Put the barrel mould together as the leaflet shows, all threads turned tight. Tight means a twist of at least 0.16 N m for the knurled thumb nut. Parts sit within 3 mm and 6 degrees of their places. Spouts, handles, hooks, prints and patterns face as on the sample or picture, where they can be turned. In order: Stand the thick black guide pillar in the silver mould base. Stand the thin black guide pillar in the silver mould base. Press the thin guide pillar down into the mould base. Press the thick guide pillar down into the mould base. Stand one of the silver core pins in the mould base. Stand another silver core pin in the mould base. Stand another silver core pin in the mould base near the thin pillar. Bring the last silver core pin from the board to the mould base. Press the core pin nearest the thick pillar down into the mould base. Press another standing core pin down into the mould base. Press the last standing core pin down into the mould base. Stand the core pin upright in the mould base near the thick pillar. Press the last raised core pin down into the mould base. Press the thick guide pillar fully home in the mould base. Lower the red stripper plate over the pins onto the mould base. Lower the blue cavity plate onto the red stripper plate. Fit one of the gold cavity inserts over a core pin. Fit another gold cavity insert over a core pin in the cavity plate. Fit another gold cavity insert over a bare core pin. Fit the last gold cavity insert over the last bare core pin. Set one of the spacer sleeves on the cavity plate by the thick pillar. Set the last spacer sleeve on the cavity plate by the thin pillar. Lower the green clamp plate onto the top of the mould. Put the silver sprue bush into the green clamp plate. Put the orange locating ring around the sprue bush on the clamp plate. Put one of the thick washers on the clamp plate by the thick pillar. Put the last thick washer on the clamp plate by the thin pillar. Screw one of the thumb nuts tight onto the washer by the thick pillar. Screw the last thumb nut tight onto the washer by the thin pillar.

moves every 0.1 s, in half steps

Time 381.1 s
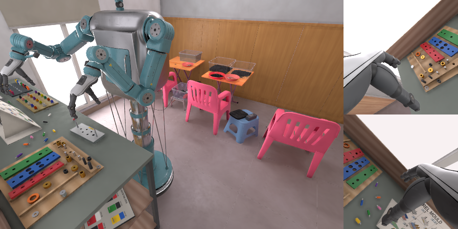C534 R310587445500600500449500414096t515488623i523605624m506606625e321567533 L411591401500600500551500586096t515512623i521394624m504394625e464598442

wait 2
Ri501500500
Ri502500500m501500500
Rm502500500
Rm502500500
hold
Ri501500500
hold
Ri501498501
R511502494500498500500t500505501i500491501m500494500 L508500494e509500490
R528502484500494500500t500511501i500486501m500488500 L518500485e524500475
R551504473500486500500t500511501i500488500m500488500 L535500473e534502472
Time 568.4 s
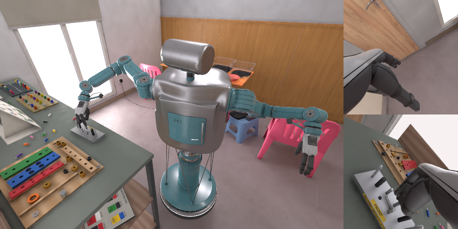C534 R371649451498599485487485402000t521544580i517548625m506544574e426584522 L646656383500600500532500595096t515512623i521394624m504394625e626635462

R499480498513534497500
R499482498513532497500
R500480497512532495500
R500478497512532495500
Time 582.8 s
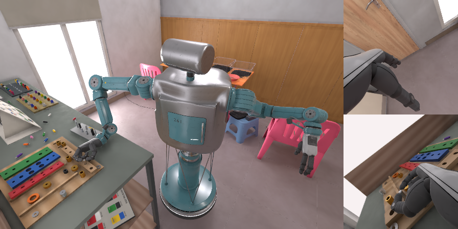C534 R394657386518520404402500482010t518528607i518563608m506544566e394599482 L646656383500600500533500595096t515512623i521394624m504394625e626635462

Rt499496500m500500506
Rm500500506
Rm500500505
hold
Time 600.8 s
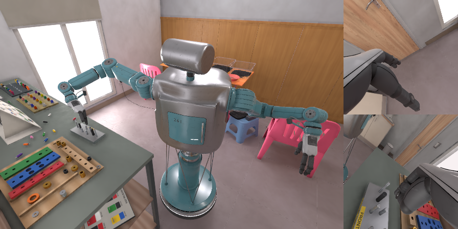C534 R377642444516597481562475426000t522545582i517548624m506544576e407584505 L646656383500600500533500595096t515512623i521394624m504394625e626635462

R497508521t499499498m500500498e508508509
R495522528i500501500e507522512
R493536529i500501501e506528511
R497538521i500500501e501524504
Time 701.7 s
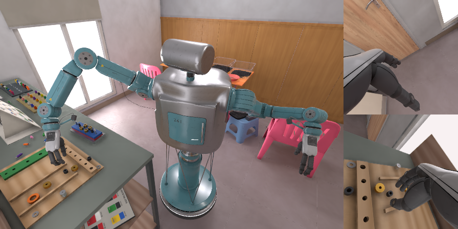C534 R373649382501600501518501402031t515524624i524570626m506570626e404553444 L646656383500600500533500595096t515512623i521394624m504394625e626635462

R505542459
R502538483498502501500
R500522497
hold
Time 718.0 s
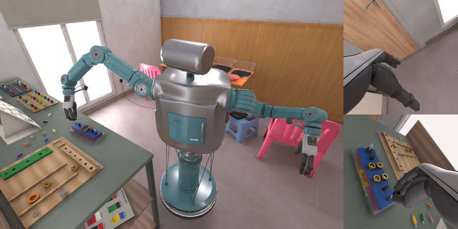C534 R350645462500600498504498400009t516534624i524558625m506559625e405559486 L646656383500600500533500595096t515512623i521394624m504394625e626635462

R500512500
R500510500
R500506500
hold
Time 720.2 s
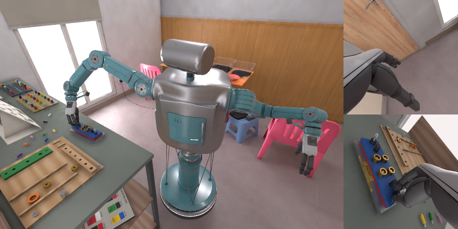C534 R351655462500600498504498400011t515533625i524558626m506559626e402565486 L646656383500600500533500595096t515512623i521394624m504394625e626635462

Rt500499500i500502500m500502500
Rt500498500i500503500m500503500
Rt500498500i500503500m500503500
Rt500496500i500506500m500505500
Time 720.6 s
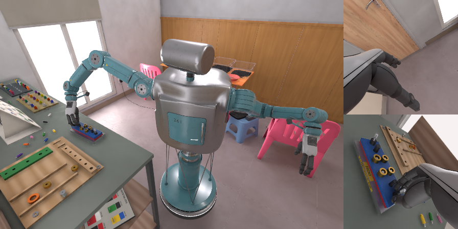C534 R350654462500600498504498400017t515531625i524562625m506563626e402565486 L646656383500600500533500595096t515512623i521394624m504394625e626635462

Rt500497500i500504500
Rm500502500
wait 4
R500498500
R500488500
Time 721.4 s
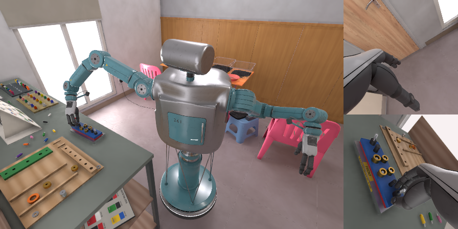C534 R350654462500600498504498400022t515528625i524565625m506565626e402565486 L646656383500600500533500595096t515512623i521394624m504394625e626635462

R500472500
R500458500
R500446500
R500444500
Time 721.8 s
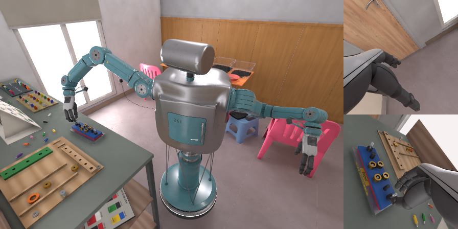C534 R350644462500600498504498400022t515528625i524565625m506565626e404560486 L646656383500600500533500595096t515512623i521394624m504394625e626635462

R500454500
R500470500
hold
hold
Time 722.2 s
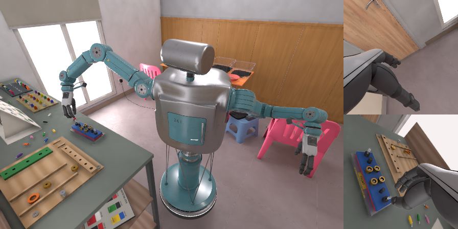C534 R350639462500600498504498400022t515528625i524565625m506565626e406556486 L646656383500600500533500595096t515512623i521394624m504394625e626635462

R500500500
hold
B499498502
B495490508
B490480516
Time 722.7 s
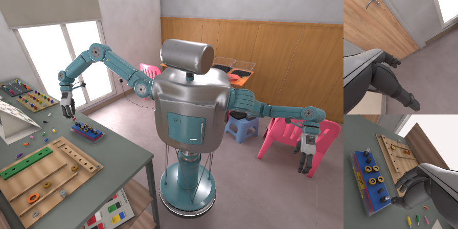C534 R349639461500600498505498400022t515528625i524565625m506565626e405556486 L645656386500600500531500595096t515512623i521394624m504394625e625635464

B485469523
B481460530
B477452536
B475446541
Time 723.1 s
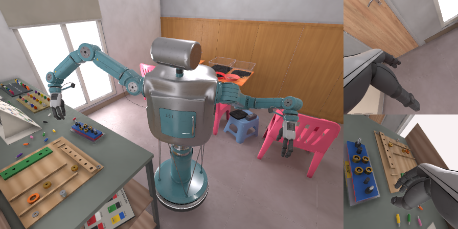C534 R334639458501600498515498401022t515528625i524565625m506565626e390556487 L637656412500600500522500598096t515512623i521394624m504394625e611635485

B474443544
B473442545
B473442544
B474445542
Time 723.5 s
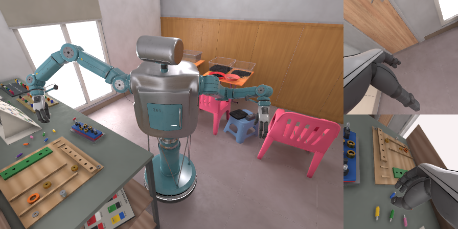C534 R316639450501600498528498404022t515528625i524565625m506565626e367556487 L621656446500600500508500600096t515512623i521394624m504394625e586635515

B477450539
B480456534
B483464528
B487474521
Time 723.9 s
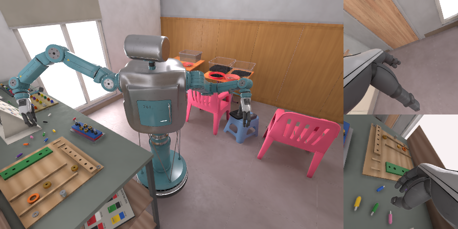C534 R303639443501600498537498407022t515528625i524565625m506565626e349556484 L607656469500600500498500600096t515512623i521394624m504394625e564636535

B492484512
hold
hold
hold
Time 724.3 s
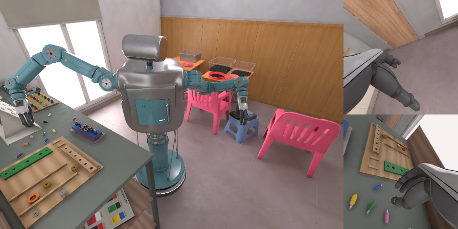C534 R301639442501600498539498408022t515528625i524565625m506565626e345556484 L606656472500600500497500600096t515512623i521394624m504394625e559636539

hold
hold
hold
hold
R506494485500496500500t500497500i500503500m501502500
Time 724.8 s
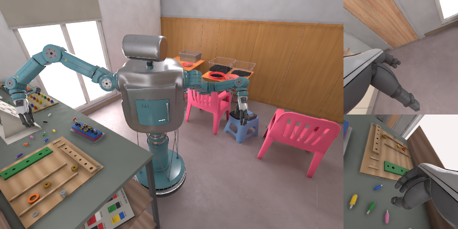C534 R301639442501600498539498408022t515528625i524565625m506565626e345556484 L606656472500600500497500600096t515512623i521394624m504394625e560635539

R513490466500490500500t500492500i500508500m501508500
R524500438501480502500t500487500i500513500m500513500
R532514416501472502500t500483500i500517500m500517500
R536524405500466500500t500482500i499517500m500517500
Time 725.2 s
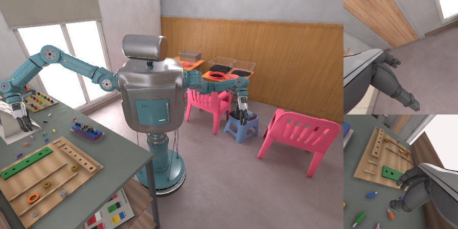C534 R305639432501600499548498412040t515520625i524575626m507575626e344558478 L606656472500600500497500600096t515512623i521394624m504394625e559635539

R537528401500464500500
R538530398500464500500
R537530401500464500500i500502500
R535530408498466501500
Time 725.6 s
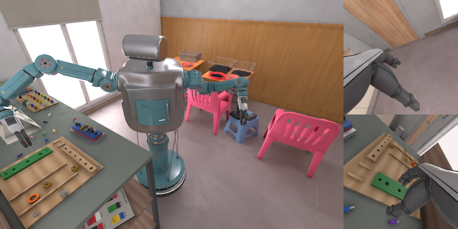C534 R313645411501600500569499428069t515505625i523589626m507589626e341568465 L606656472500600500497500600096t515512623i521394624m504394625e559635539

R532528416498472501500
R524530438498480501500
R515530462500486500500
R507520481
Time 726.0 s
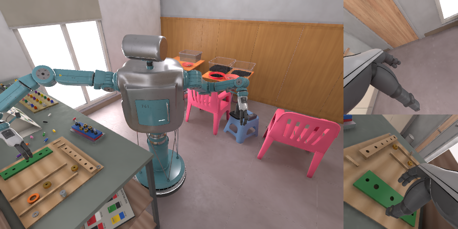C534 R319652396500600501582500443070t515504625i524589626m507589626e341577453 L606656472500600500497500600096t515512623i521394624m504394625e559635539

hold
R500500497497500500500
hold
hold
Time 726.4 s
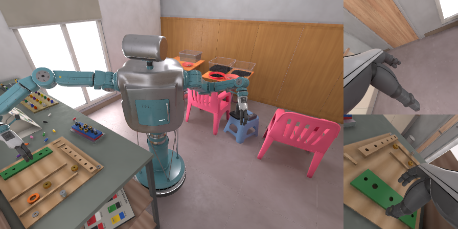C534 R319653395500600500583500444070t515504625i524589626m507589626e341578452 L606656472500600500497500600096t515512623i521394624m504394625e559635539

R497512497
R493524495
R493534495
R496538495
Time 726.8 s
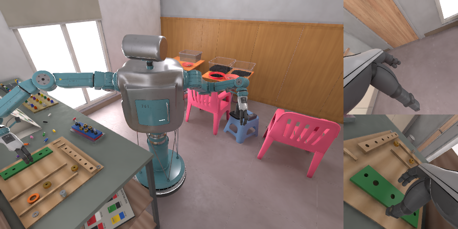C534 R318656394500600500583500444070t515504625i524589626m507589626e341582450 L606656472500600500497500600096t515512623i521394624m504394625e559635539

R499532498
R500524500
R500512500
R500504500
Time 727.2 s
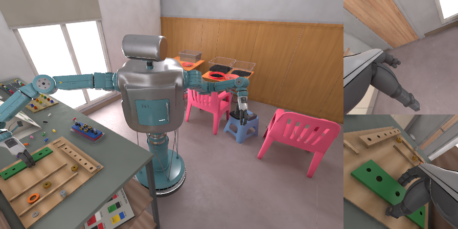C534 R318662394501600500583499444070t515504625i524589626m507589626e341585448 L606656472500600500497500600096t515512623i521394624m504394625e559635539

hold
hold
Rt500504500i500496500m500495500
hold
Rt500504500
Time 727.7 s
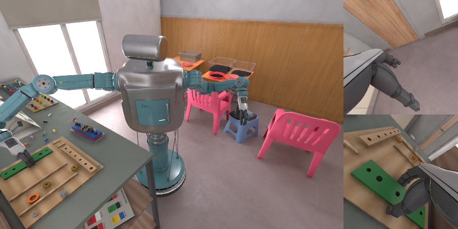C534 R318663394501600500583499444065t515506625i524586626m507586625e341585449 L606656472500600500497500600096t515512623i521394624m504394625e559635539

Rt500504500i500496500m500495500
Rt500504500i500496500m500495500
Rt500504500i500496500m500495500
Rt500504500i500495500m500495500
Rt500504500m500499500
Rt500500499i500500499
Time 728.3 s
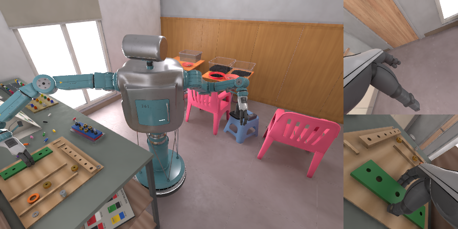C534 R318662394501600500583499444056t515510625i524581626m507581626e341585449 L606656472500600500497500600096t515512623i521394624m504394625e559635539

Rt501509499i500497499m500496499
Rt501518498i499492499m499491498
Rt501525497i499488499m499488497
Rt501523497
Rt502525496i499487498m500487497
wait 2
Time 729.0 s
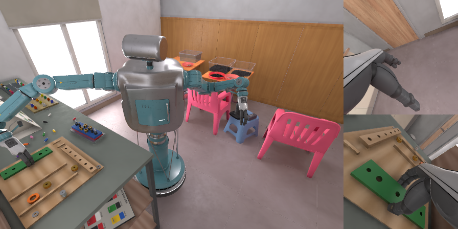C534 R318663394500600500583500444053t515512624i523579625m507579625e341585449 L606656472500600500497500600096t515512623i521394624m504394625e559635539

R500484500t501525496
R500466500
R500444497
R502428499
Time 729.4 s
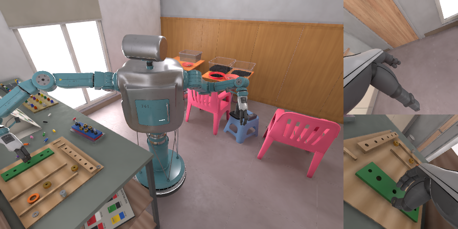C534 R318654394500600500583499444022t516532622i523569623m506569622e341582450 L606656472500600500497500600096t515512623i521394624m504394625e559635539

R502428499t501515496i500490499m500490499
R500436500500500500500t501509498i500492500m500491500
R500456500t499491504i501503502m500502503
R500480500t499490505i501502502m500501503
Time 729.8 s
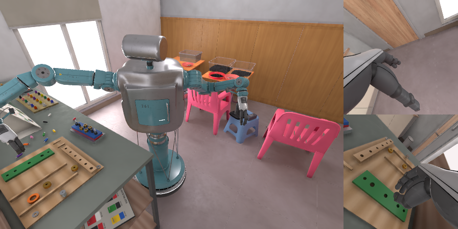C534 R318643394500600499583499444013t516536622i523564624m506564624e342575453 L606656472500600500497500600096t515512623i521394624m504394625e559635539

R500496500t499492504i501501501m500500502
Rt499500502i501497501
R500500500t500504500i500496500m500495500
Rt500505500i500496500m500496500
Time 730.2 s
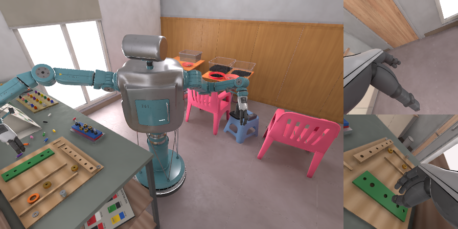C534 R318642394500600500583499444013t515533624i524562625m506561625e342574453 L606656472500600500497500600096t515512623i521394624m504394625e559635539

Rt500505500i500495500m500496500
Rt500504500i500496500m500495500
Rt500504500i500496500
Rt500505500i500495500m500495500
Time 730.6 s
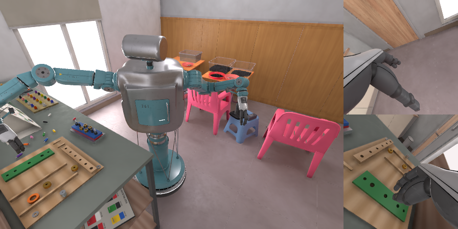C534 R318642394500600499583499444003t515538624i524557625m506556625e342574453 L606656472500600500497500600096t515512623i521394624m504394625e559635539

Rt500497500i500501500m500503500
R505500496t500490500i500508500m500510500
R511504494t500483500i500515500m500516500
R515522490501502502500t500481500i500518500m500518500
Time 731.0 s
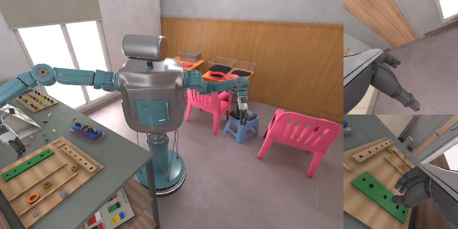C534 R320643393500600500583500444023t515528625i524566625m506566625e342574453 L606656472500600500497500600096t515512623i521394624m504394625e559635539

R518544490501504502500t500480500i500519500m500518500
R512548493t500481500i500518500m500519500
R506540498500502500500t500484500i500515500m500515500
R502524499i500509500
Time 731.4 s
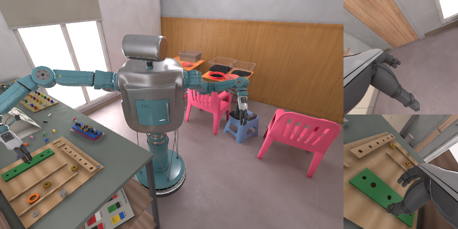C534 R322652391500600500581500442065t515507625i524587626m506587625e342577452 L606656472500600500497500600096t515512623i521394624m504394625e559635539

R502508499
hold
hold
R500514500
R500530500
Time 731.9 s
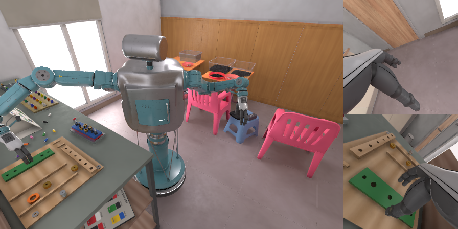C534 R322654391500600500581500442071t515504625i524589626m506589625e342578451 L606656472500600500497500600096t515512623i521394624m504394625e559635539

R500538500
R500536500
R500530500
R500522500
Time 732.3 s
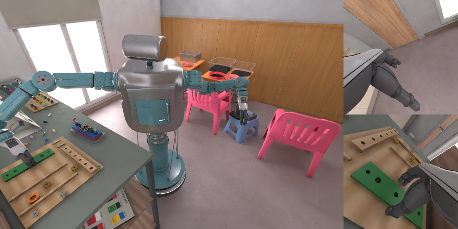C534 R322661391500600500581500442071t515504625i524589626m506589625e341582450 L606656472500600500497500600096t515512623i521394624m504394625e559635539

R500512500
hold
R500502500
hold
Rt500502500i500498500m500497501
Rt500504500i500496500m500495501
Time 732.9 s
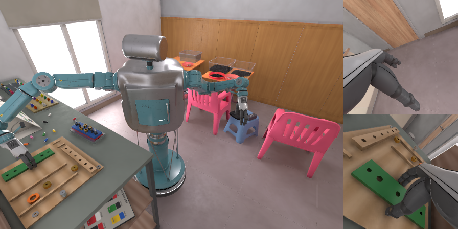C534 R322663391500600500581500442070t515504625i524589626m506589625e341583449 L606656472500600500497500600096t515512623i521394624m504394625e559635539

Ri500496500m500495500
Rt500504500i500495500m500495500
Rt500504500i500495500m500495500
Ri500495500m500495500
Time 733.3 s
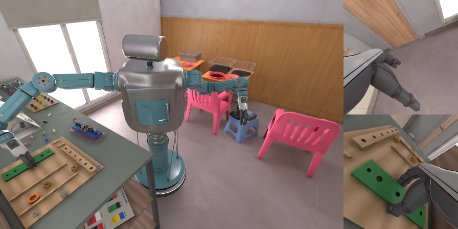C534 R322663391500600500581500442061t516508625i524583626m507585625e341583449 L606656472500600500497500600096t515512623i521394624m504394625e559635539

Rt500503500i500495500m500495500
Rt500504500i500495500m500495500
Rt500499500i499500500m500495500
Rm500499500
Rt500511499i499495499m500496499
Rt501523497i500489499m500491498
Rt502531495i499485498m499487497
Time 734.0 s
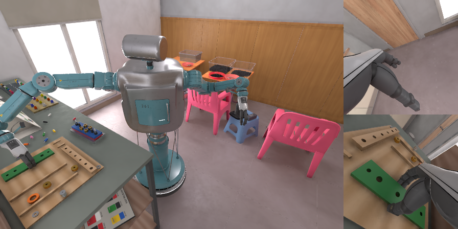C534 R322663391500600500581500442053t515512624i524580625m507580625e341583449 L606656472500600500497500600096t515512623i521394624m504394625e559635539

Rm499487497
Rt502530494i499483497m499484496
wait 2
R500500500
R500496500
R499494498
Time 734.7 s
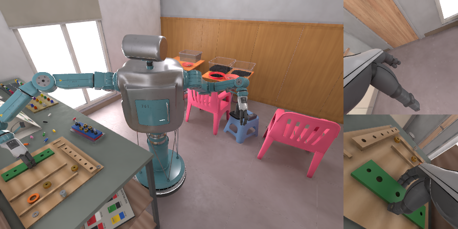C534 R322663391500600500581500442052t515512625i524579625m506580625e341583449 L606656472500600500497500600096t515512623i521394624m504394625e559635539

R499492498
R502492499
hold
hold
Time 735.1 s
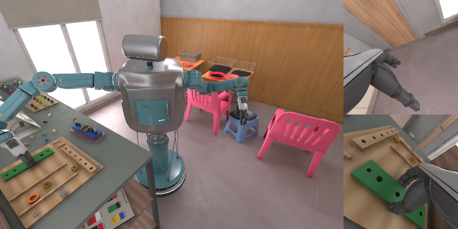C534 R322662391500600500581500442052t515512625i524579625m506579625e341582450 L606656472500600500497500600096t515512623i521394624m504394625e559635539

hold
R500488500
R500478500
R500472500
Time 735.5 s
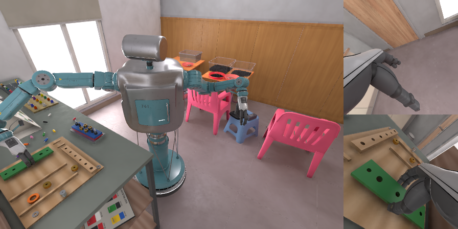C534 R322659391500600500581500442052t515512625i524579625m506579625e341581450 L606656472500600500497500600096t515512623i521394624m504394625e559635539

R500470500
R500470500
R500474500
R500484500
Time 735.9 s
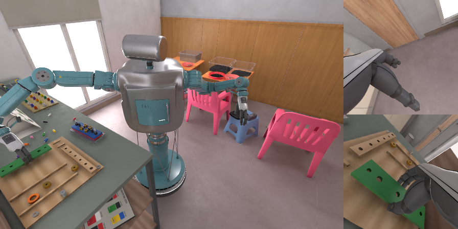C534 R322654391500600500581500442052t515512625i524579625m506579625e341578451 L606656472500600500497500600096t515512623i521394624m504394625e559635539

hold
hold
R500482500
R500466500
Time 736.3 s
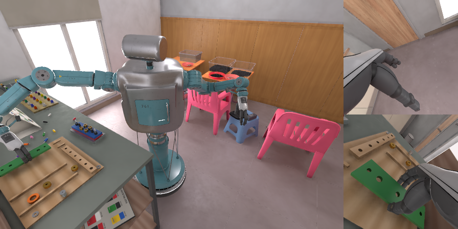C534 R322652391500600500581500442052t515512625i524579625m506579625e342577452 L606656472500600500497500600096t515512623i521394624m504394625e559635539

R502450499
R502444499
R500448500
R501462502
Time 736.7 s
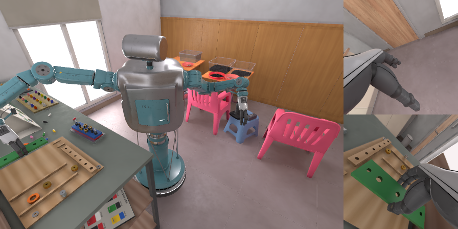C534 R322641391500600500581500442052t515512625i524579625m506579625e343572453 L606656472500600500497500600096t515512623i521394624m504394625e559635539

R500478500
hold
hold
hold
R501498502 B501502498
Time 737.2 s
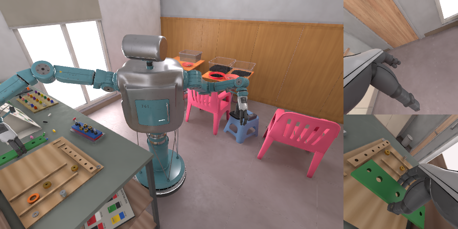C534 R322640391500600500581500442052t515512625i524579625m506579625e343571453 L606656472500600500497500600096t515512623i521394624m504394625e559635539

B505510493
B511520485
B517531477
B521539471
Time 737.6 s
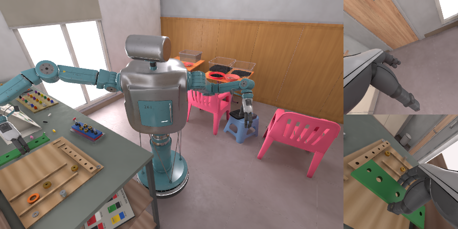C534 R325640394500600500579500439052t515512625i524579625m506579625e349571455 L612656462500600500501500600096t515512623i521394624m504394625e569635531

B525546465
B529552461
B531555458
B532556457
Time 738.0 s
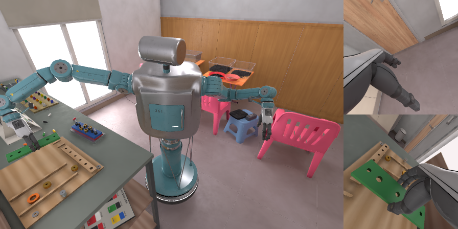C534 R336640399500600500571500430052t515512625i524579625m506579625e366571457 L629656434500600500513500599096t515512623i521394624m504394625e593635507

B531555458
B530553460
B527548463
B523542468
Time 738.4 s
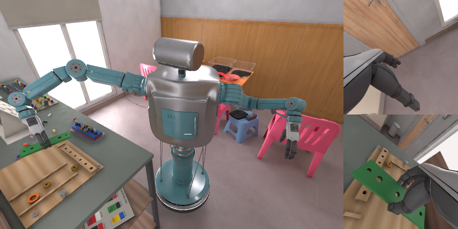C534 R347640403500600500562500422052t515512625i524579625m506579625e385571457 L642656402500600500525500597096t515512623i521394624m504394625e616635479

R498498501502500499500 B519534474
R498498501 B514525481
B508515489
hold
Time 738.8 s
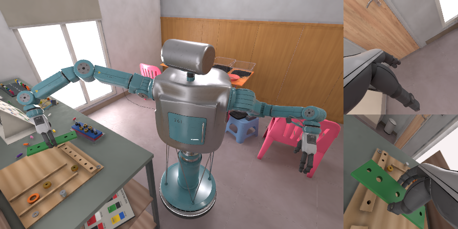C534 R353640404500600501557501418052t515512625i524579625m506579625e394571456 L647656385500600500531500595096t515512623i521394624m504394625e626635464

hold
hold
R500498500
hold
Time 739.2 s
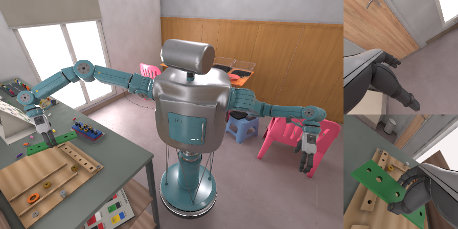C534 R353640405500600501557501418052t515512625i524579625m506579625e393571456 L647656385500600500531500595096t515512623i521394624m504394625e626635464

hold
R506490516500510500500
R513482534500522500500
R521484547500530500500t501530494i499484498m500485497
